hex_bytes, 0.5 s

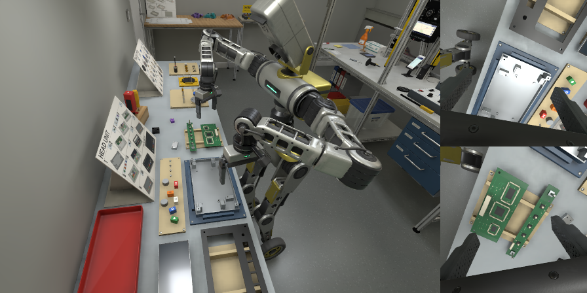R -35 597 973, 0 100 0, -63 0 -78, 100. L 91 552 515, 0 100 0, -93 0 -37, 110. Base. Camera 1645, 3 64 77, 100 -5 0

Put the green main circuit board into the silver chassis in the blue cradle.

79E6CDA268087FCCBC174800800800800800800000800800800
